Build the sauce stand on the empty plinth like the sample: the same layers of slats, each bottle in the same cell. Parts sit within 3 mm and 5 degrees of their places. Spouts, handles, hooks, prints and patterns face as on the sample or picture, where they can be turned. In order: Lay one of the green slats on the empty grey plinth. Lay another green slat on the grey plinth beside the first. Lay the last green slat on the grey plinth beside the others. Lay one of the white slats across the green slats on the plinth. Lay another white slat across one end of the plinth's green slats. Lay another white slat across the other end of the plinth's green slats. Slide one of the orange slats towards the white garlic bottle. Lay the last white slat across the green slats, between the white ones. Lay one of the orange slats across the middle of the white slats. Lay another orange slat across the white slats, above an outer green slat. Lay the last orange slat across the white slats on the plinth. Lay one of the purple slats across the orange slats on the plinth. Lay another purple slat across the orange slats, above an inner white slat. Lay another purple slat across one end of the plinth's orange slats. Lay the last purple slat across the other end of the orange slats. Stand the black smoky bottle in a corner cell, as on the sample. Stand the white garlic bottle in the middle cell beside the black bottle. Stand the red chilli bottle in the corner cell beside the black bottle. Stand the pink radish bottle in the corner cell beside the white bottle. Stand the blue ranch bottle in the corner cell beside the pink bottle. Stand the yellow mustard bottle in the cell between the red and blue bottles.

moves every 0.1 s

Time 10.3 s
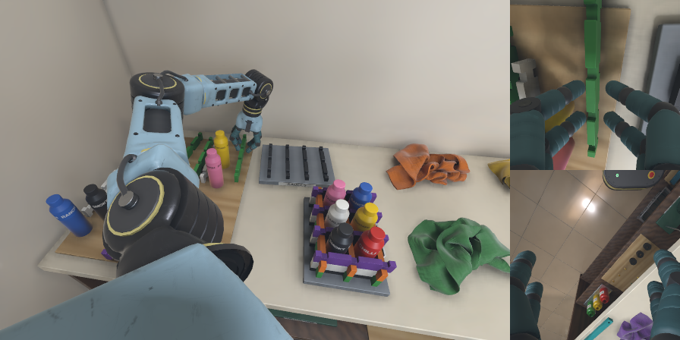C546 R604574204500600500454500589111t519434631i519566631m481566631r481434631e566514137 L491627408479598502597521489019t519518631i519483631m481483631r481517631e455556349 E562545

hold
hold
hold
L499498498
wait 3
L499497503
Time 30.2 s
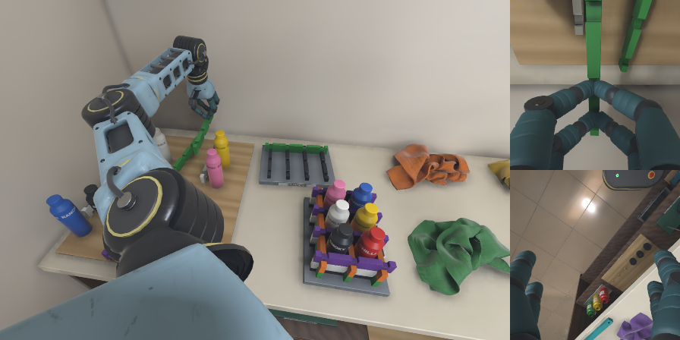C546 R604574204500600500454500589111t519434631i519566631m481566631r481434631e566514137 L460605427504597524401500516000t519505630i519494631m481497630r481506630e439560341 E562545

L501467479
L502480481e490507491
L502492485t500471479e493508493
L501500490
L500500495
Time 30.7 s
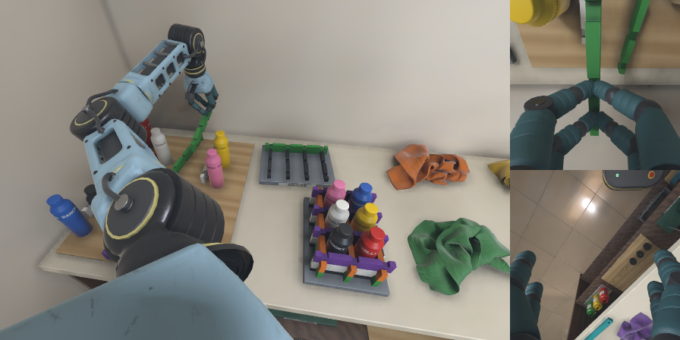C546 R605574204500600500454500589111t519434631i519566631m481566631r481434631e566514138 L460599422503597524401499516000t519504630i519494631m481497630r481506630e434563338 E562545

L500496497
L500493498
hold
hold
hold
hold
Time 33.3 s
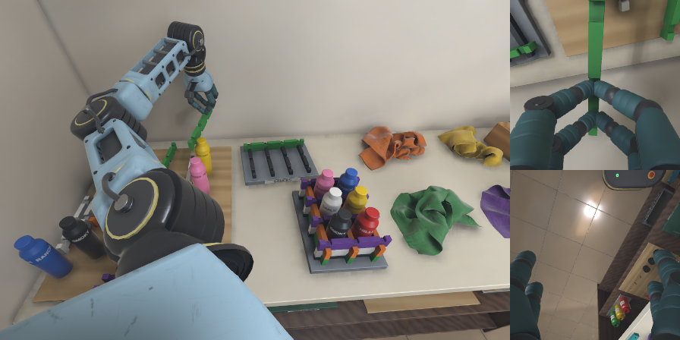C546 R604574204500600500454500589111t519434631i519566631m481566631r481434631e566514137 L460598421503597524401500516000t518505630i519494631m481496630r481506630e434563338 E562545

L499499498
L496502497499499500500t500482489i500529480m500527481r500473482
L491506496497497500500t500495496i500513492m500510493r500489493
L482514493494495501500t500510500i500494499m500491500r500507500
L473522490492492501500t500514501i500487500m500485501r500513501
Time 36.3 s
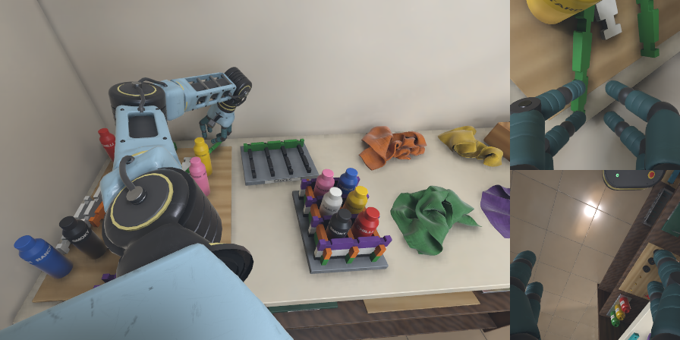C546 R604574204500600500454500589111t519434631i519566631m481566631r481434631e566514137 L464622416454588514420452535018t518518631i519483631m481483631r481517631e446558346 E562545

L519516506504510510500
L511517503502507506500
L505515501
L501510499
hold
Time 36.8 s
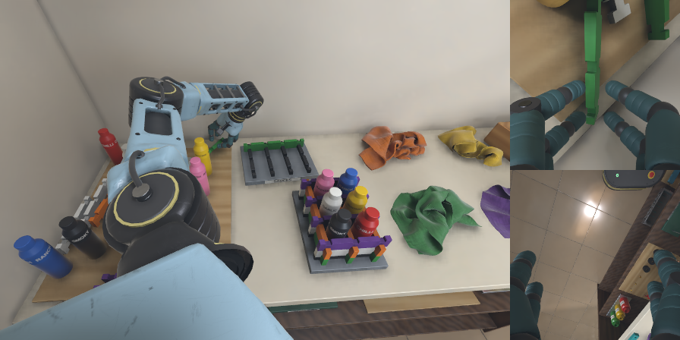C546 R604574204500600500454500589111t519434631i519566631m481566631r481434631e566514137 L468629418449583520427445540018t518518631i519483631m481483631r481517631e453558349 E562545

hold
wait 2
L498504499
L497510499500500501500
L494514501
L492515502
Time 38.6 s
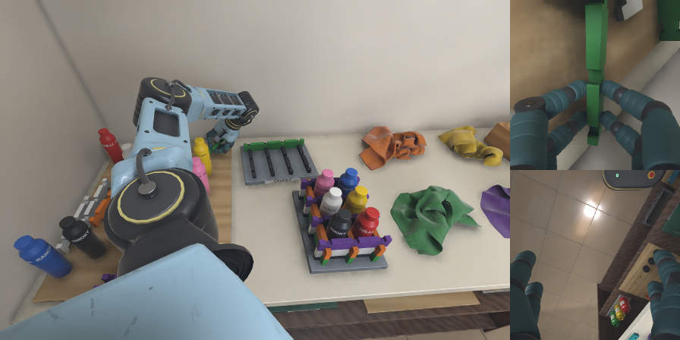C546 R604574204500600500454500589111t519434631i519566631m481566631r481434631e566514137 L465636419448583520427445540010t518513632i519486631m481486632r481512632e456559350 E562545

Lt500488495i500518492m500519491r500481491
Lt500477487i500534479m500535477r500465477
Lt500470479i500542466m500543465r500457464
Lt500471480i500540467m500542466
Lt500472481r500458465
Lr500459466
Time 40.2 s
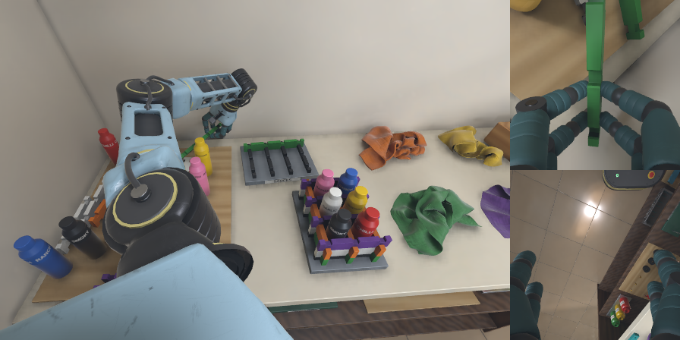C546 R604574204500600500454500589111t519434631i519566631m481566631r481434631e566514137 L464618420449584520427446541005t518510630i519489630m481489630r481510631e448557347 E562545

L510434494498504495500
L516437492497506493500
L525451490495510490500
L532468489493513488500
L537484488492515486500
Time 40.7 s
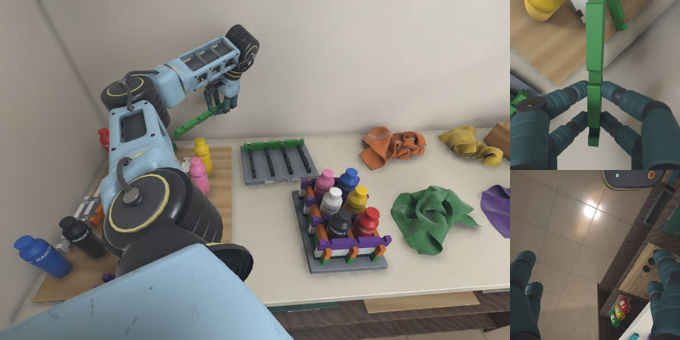C546 R604574204500600500454500589111t519434631i519566631m481566631r481434631e566514138 L472595417462590521426457552005t518510630i519489630m481489630r481510631e446556346 E562545

L541493488491516486500
L543499489490517486500
L545502489490518487500
L547504490490518488500
L549505490490519489500
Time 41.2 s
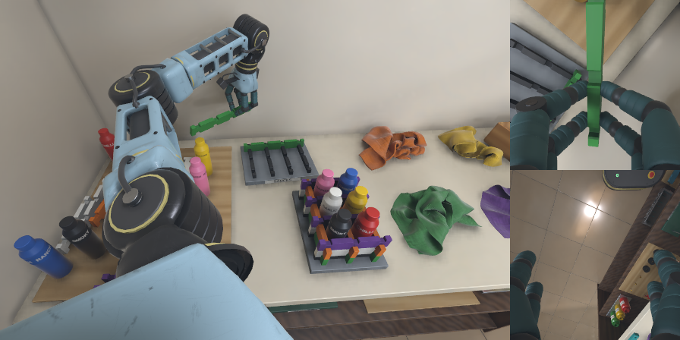C546 R604574204500600500454500589111t519434631i519566631m481566631r481434631e566514137 L491595413484598514436479574005t518510630i519489630m481489630r481510631e450554348 E562545

L551508491490520491500
L553510491491521492500
L555514491491521493500e536492509
L557518491492521494500e540490508
L557524491494521496500t500473482i500540467e543495507
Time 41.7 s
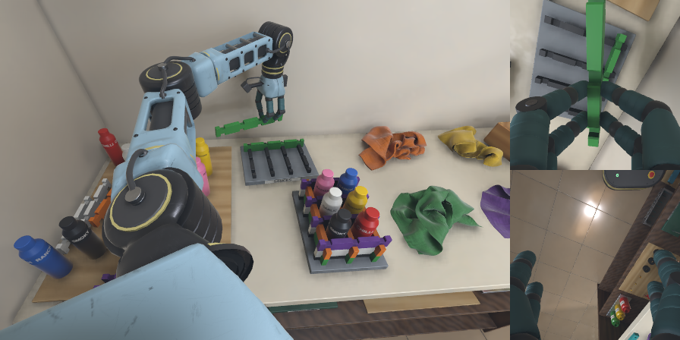C546 R604574204500600500454500589111t519434631i519566631m481566631r481434631e566514137 L514601409498600502460497592005t518510630i519489630m481489630r481510631e464551351 E562545

L556530491496521497500e545501505
L549540491497519498500e543507503
L541547491498516498500
L528549493499511499500
L516545496
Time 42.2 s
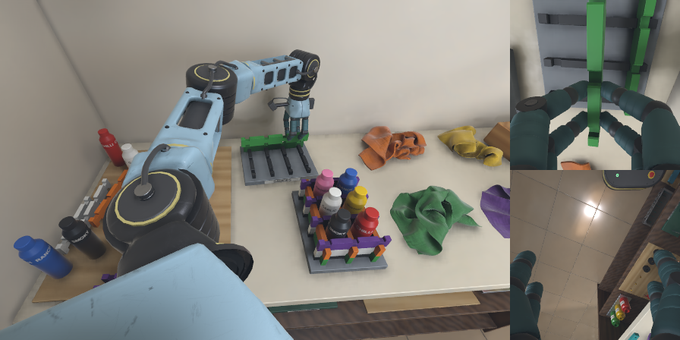C546 R604574204500600500454500589111t519434631i519566631m481566631r481434631e565514137 L534617406500600497485503599005t518510630i519489630m481489630r481510631e480554352 E562545

L506535497501503500500
L501523498
L499512499
hold
hold
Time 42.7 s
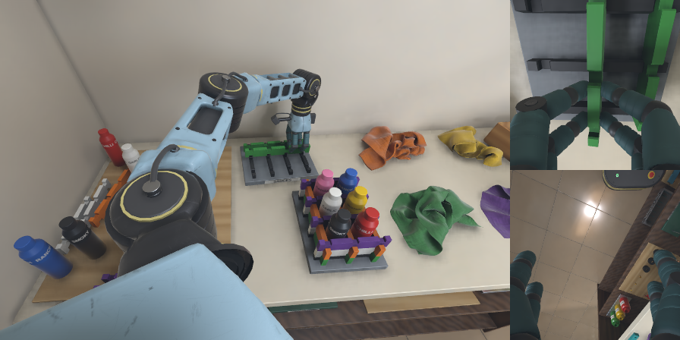C546 R604574204500600500454500589111t519434631i519566631m481566631r481434631e565514137 L536628405500600497488503599005t518510630i519489630m481489630r481510631e483558352 E562545

hold
hold
L499499499498500499500
L499499499496500499500
L499500500494499499500
L500500500494499499500
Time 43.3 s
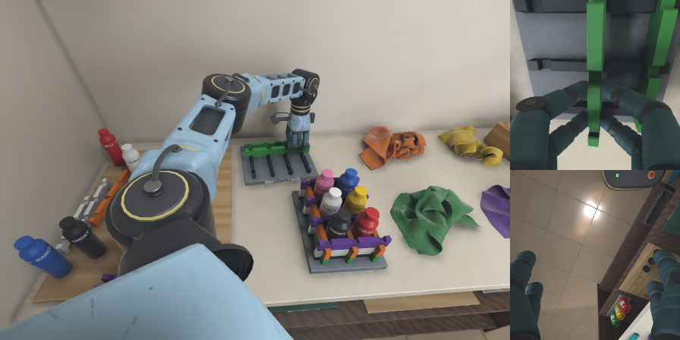C546 R604574204500600500454500589111t519434631i519566631m481566631r481434631e566514137 L536628405501600494487507599005t518510630i519489630m481489630r481510631e486558352 E562545

L500501500494499499500
L500500499495500499500
hold
hold
hold
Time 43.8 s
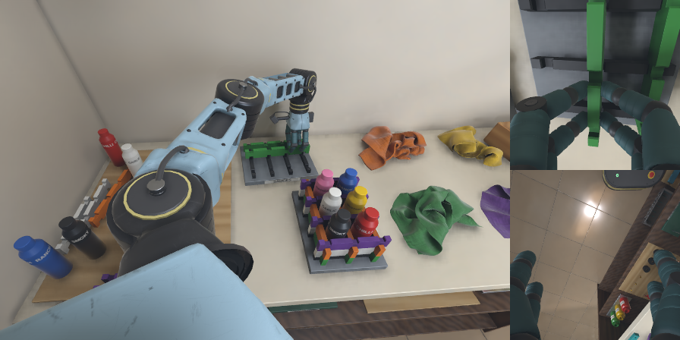C546 R604574204500600500454500589111t519434631i519566631m481566631r481434631e565514137 L536628406502599487487513598005t518510630i519489630m481489630r481510631e491560351 E562545

Lt500473483r500458465
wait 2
L499502498
L498506498500500501500
L498510498
L499511499
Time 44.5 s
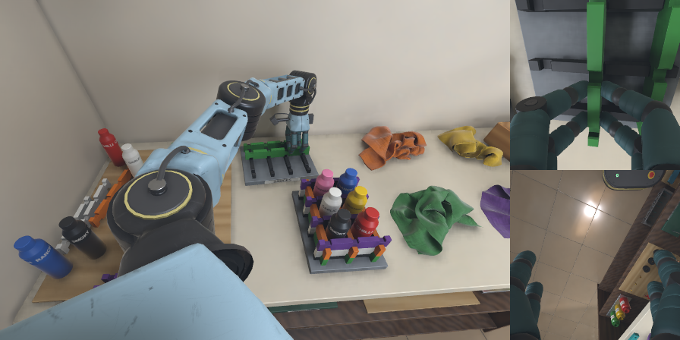C546 R604574204500600500454500589111t519434631i519566631m481566631r481434631e565514137 L536630406502599487487513598005t518510630i519489630m481489630r481510631e492561351 E562545

L499511499
L499509499
hold
L499502498
hold
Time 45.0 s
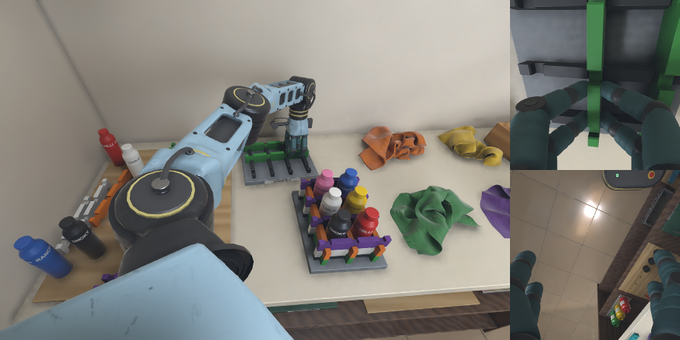C546 R604574204500600500454500589111t519434631i519566631m481566631r481434631e565514137 L535634406502599487487513598005t518510630i519489630m481489630r481510631e493563350 E562545

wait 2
Lt500485493i500524487m500525486r500475486
Lt500501500i500501500m500501500r500501500
Lt500502500i500498500m500498500r500502500
L499500499t500503500i500496500m500496500r500504500
Lt500503500i500496500m500496500r500503500
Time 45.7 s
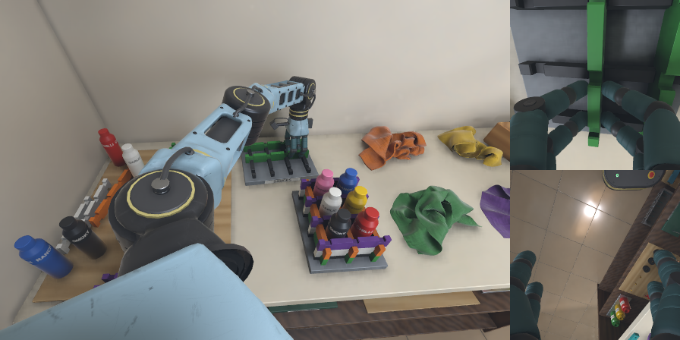C546 R604574204500600500454500589111t519434631i519566631m481566631r481434631e566514137 L536634406501599487487513598011t518514630i519486630m481486631r481513631e494563350 E562545

Lt500503500r500503500
Lt500501500
Lr500503500
L499495498
L499489498
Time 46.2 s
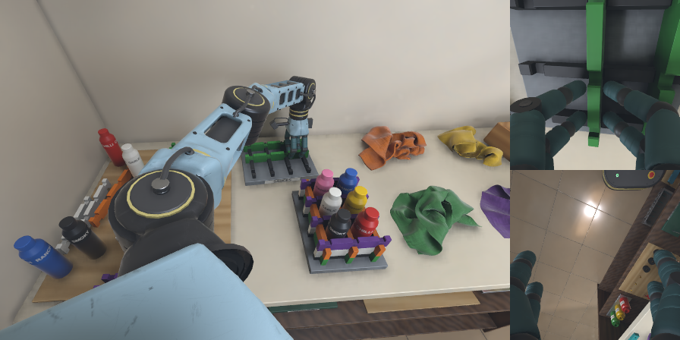C546 R604574204500600500454500589111t519434631i519566631m481566631r481434631e565514137 L536633406501599487487513598015t518516630i519484631m481483631r481517631e493563350 E562545

L498478499500499500500m500499500r500502500
L495465498500498500500t500502500i500499500m500498500
L488459498501496500500t500503501i500498500
L479462498501493500500r500501500
L469472498501490500500
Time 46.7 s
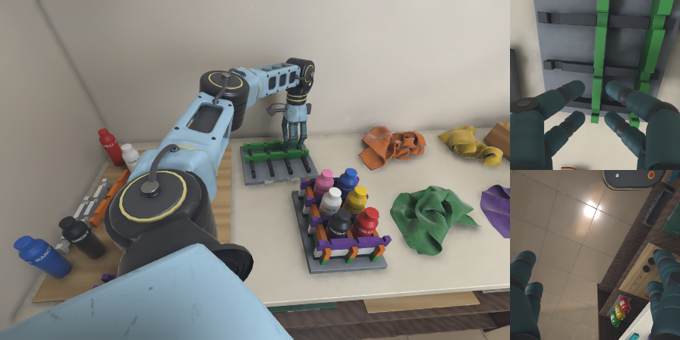C546 R604574204500600500454500589111t519434631i519566631m481566631r481434631e565514137 L531620406502599488481512598020t518518631i519482631m481482631r481518631e484556352 E562545

L460483499501487500500
L452490500501484500500i500499500
L445494502501481500500
L439494504501479501500
L434495505501478501500
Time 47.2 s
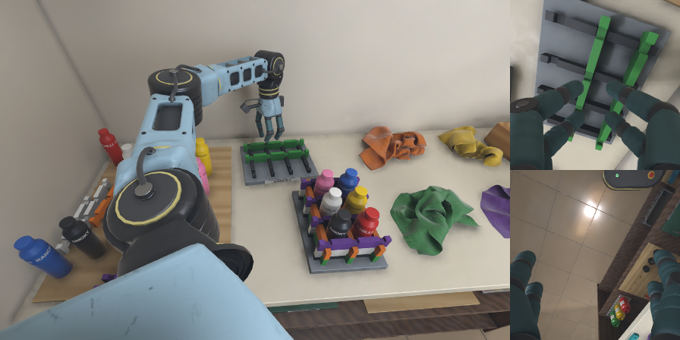C546 R604574204500600500454500589111t519434631i519566631m481566631r481434631e566514137 L510616407504600491457510590021t518518631i519481631m481482631r481519631e463555351 E562545

L431495506502477501500
L429495507502476501500
L429496507502475502500
L429497506501475502500
L429497504501476502500e470507483
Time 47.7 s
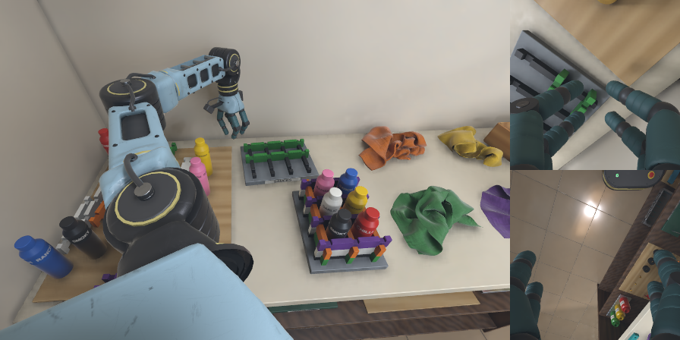C546 R604574204500600500454500589111t519434631i519566631m481566631r481434631e566514137 L480614411505600496428507569021t518518631i519481631m481482631r481519631e445556345 E562545

L429498502501476502500e473509483
L429499499501476502500
L429501496501475503500
L429504492501475503500
L430505488501476503500e475506477
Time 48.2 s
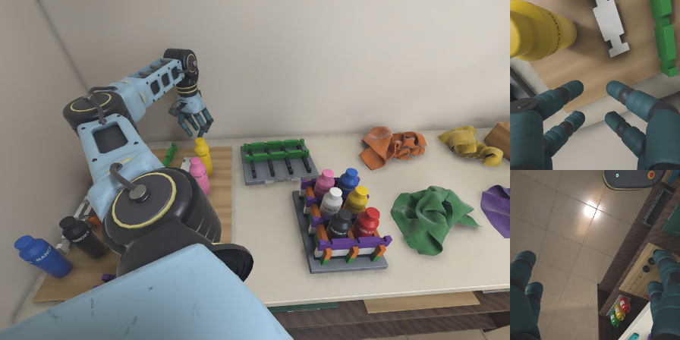C546 R605574204500600500454500589111t519434631i519566631m481566631r481434631e566514137 L450615411503600499408504539021t518518631i519481631m481482631r481519631e433559337 E562545

L432509483501477503500e475507476
L435513478501477503500e475508474
L444520477501480502500e478508476
L457526479500484502500e484508480
L472527485500490501500
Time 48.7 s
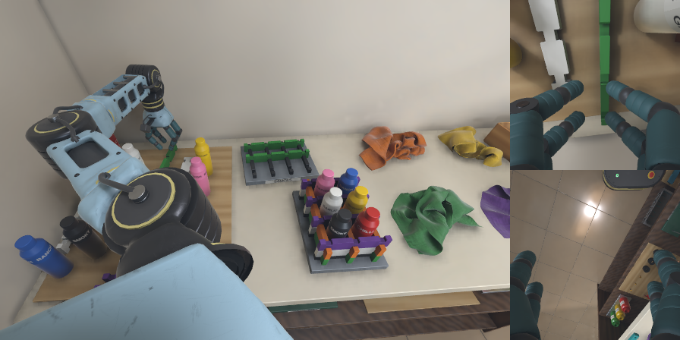C546 R605574204500600500454500589111t519434631i519566631m481566631r481434631e566514138 L426623403501600500401501510021t518518631i519481631m481482631r481519631e424563328 E562545

L486523491
L495516496
hold
hold
hold
hold
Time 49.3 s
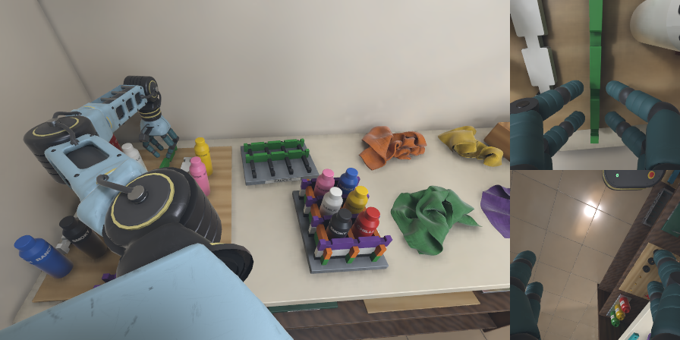C546 R605574204500600500454500589111t519434631i519566631m481566631r481434631e566514138 L423628402500600500400500508021t518518631i519481631m481482631r481519631e423564326 E562545

L500503499
L500508500
L500514500
L500517499
L500516499
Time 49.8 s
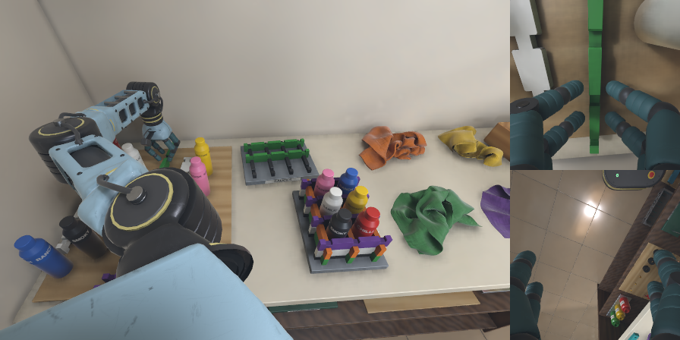C546 R605574204500600500454500589111t519434631i519566631m481566631r481434631e566514138 L423633402500600500400500508021t518518631i519481631m481482631r481519631e423565327 E562545

L500513499
hold
hold
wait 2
Lt500495500i500504500m500505500r500496500
hold
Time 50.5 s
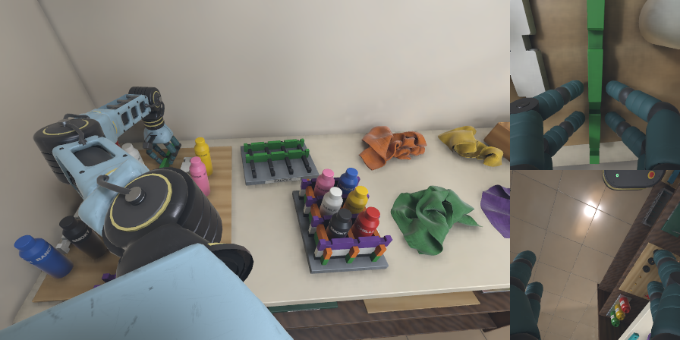C546 R605574204500600500454500589111t519434631i519566631m481566631r481434631e566514138 L423636402500600500400500508019t518517631i519482631m481482631r481518631e424566327 E562545

Lt500495500m500505500r500496500
Lt500495500i500504500m500505500r500496500
Lt500495500i500504500m500505500r500496500
Lt501500500i500504500m500501500r500496500
Lt500498499i500501500m500502499r500499500
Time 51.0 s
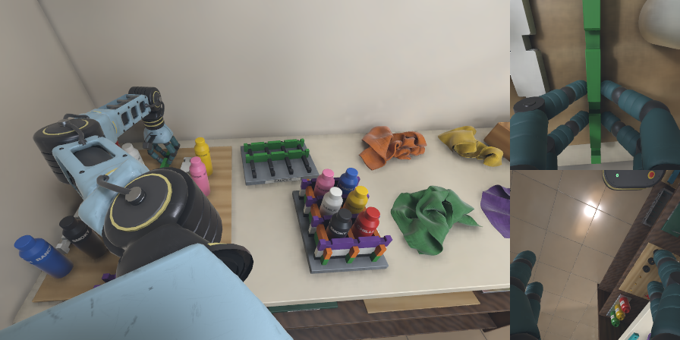C546 R605574204500600500454500589111t519434631i519566631m481566631r481434631e566514138 L423636402500600500400500508009t518512632i519486631m481487632r481513631e424566327 E562545

Lt500487494i500518492m500520491r500482492
Lt500475486i500533479m500535477r500466478
Lt500469479i500542466m500543465r500458466
hold
Lt500471481
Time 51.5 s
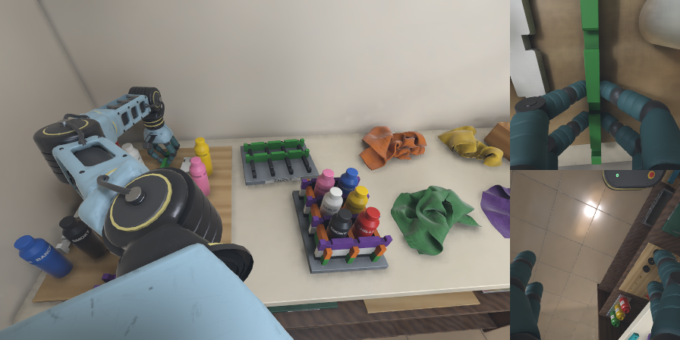C546 R605574204500600500454500589111t519434631i519566631m481566631r481434631e566514138 L423636402500600500400500508005t519509630i519488630m481490631r481511630e424566327 E562545

L500496498
L500489498
L501478498e497497497
L502464499500501501500e496492495
L506453498500502500500e496491497
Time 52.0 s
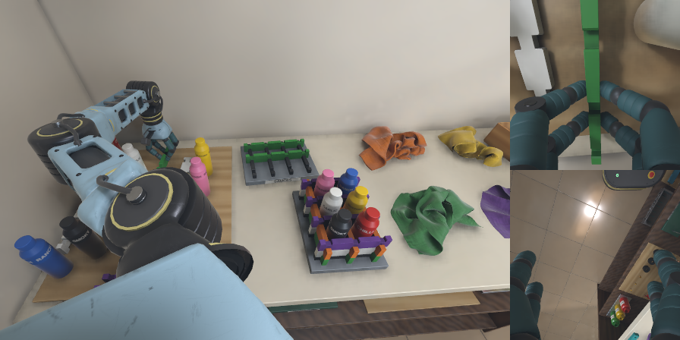C546 R605574204500600500454500589111t519434631i519566631m481566631r481434631e566514137 L424630402500600500400500508005t519509630i519488630m481490631r481511630e423565326 E562545

L510446498500504500500
L518443496500506500500
L528442496500510500500
L539446494500514500500e502491505
L550453493500519500500
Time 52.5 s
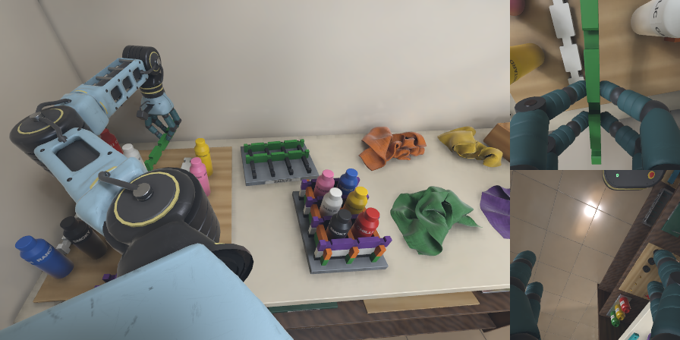C546 R605575204500600500454500589111t519434631i519566631m481566631r481434631e566514138 L432607401500600501402500519005t519509630i519488630m481490631r481511630e422559325 E562545

L558463492500522500500
L564473491499524500500
L567482491499524500500
L568489491499525500500
L568494491500525499500e518500518
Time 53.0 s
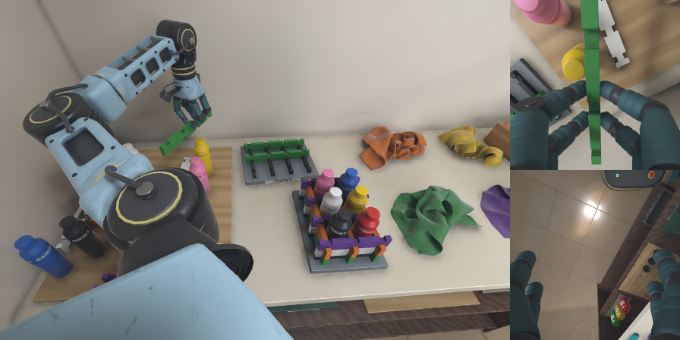C546 R605574204500600500454500589111t519434631i519566631m481566631r481434631e566514138 L458596398499600500413499550005t519509630i519488630m481490631r481511630e426557331 E562545

L568496490500525499500
L568498490500525499500t500472482
L568500490500525499500
L568503491500525499500
L567505491500525499500
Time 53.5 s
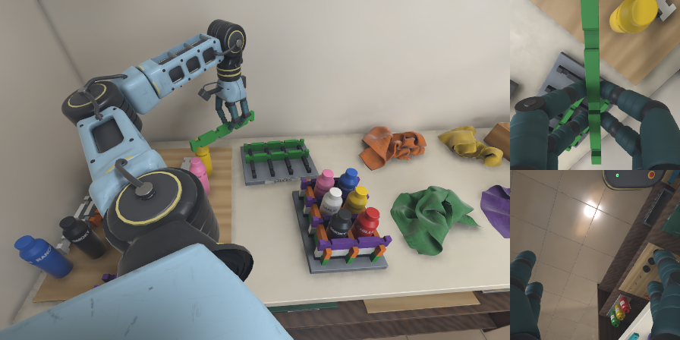C546 R605574204500600500454500589111t519434631i519566631m481566631r481434631e566514138 L487596394500600501437499578005t519509630i519488630m481490631r481511630e436556340 E562545

L567509491500525500500
L567514490500525500500
L565521490500524499500
L562528491500523499500
L555536492500521499500
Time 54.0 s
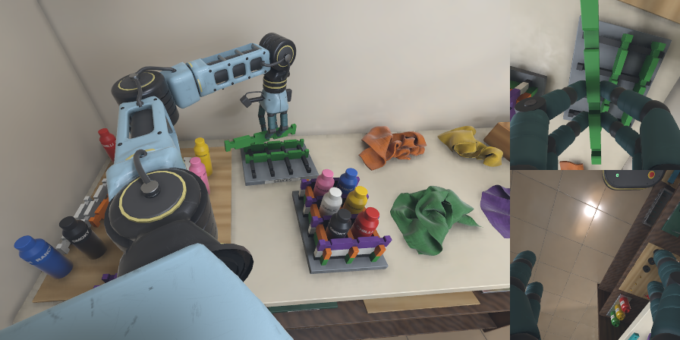C546 R604574204500600500454500589111t519434631i519566631m481566631r481434631e566514137 L515603391500600500469500595005t519509630i519488630m481490631r481511630e452555348 E562545

L546545493500518499500
L534549495500513499500
L521550497500508499500
L510543498
L503532499
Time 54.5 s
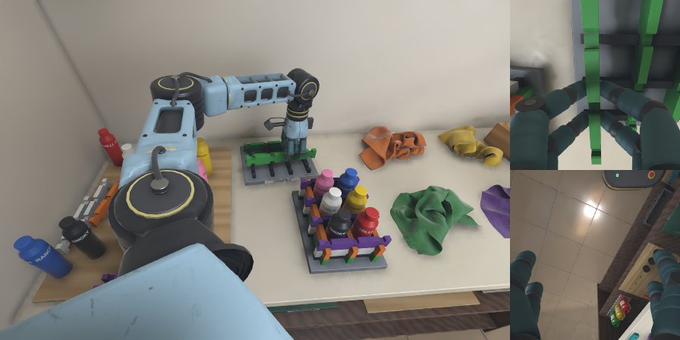C546 R604574204500600500454500589111t519434631i519566631m481566631r481434631e565514137 L530623389500600499487501599005t519509630i519488630m481490631r481511630e463558351 E562545

L500519499
L499509499501500500500
Lt499473483i500542466
L499500499
hold
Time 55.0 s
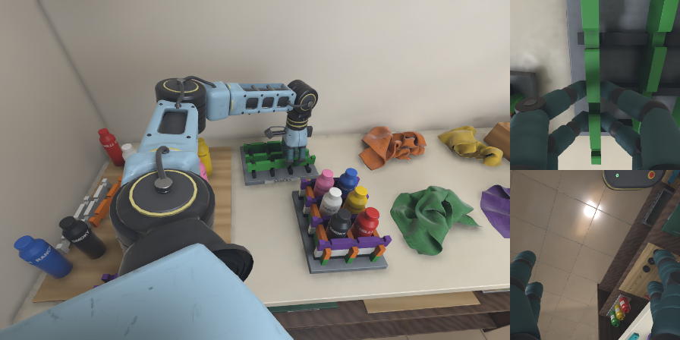C546 R604574204500600500454500589111t519434631i519566631m481566631r481434631e566514137 L530628389500600500487500599005t518509630i519488630m481490631r481511630e464559352 E562545

hold
L499500500499501499500
L500501500499502499500
L500502500498503499500
L500503500498503499500
L499505500498502499500e505499502
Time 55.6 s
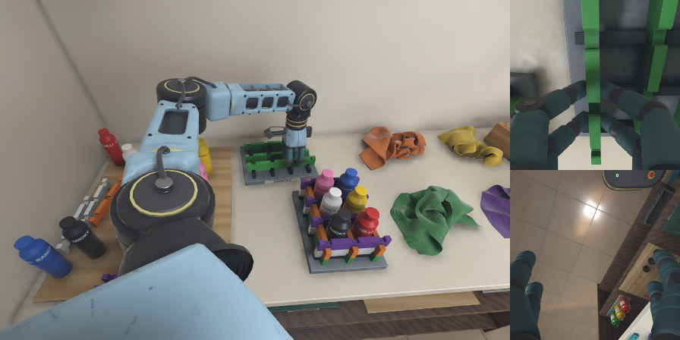C546 R604574204500600500454500589111t519434631i519566631m481566631r481434631e566514137 L530629389501600498490502599005t518509630i519488630m481490631r481511630e465559352 E562545

L499507500e504498501
L499509499499501500500
L500510499
L500509499
L500507499
